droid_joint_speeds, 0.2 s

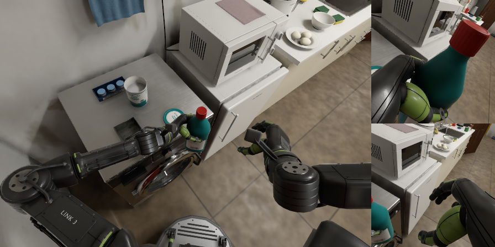R joints 144 17 -98 125 -89 88 -34, 371 5 346, 34 30 -89, 83 -55 13, 61, tips 15 9 124, 24 85 125, 6 85 125, -10 40 66, -21 39 60. L joints 91 71 -106 124 45 -15 111, 470 134 176, 8 -86 -50, -100 -10 0, 62, tips 14 -8 125, 20 -84 125, 3 -86 125, -13 -86 121, -28 -103 103. Torso joints 421. Camera 111 189 812, 51 0 -86, 13 -99 8

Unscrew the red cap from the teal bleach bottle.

[-0.02, -0.17, -0.15, 0.22, -0.18, 0.11, 1.03, 0.35, 0.000, 0.000, 0.000, 0.000, 0.000, 0.000, 0.000, 0.000, 0.000, 0.000, 0.000, 0.000, 0.000, 0.000, 0.000, -0.88, -0.44, 0.67, 0.19, -0.99, -0.38, 0.69, 0.51, 0.000, 0.000, 0.000, 0.000, 0.000, 0.000, 0.000, 0.000, 0.000, 0.000, 0.000, 0.000, 0.000, 0.000, 0.000, 0.000]
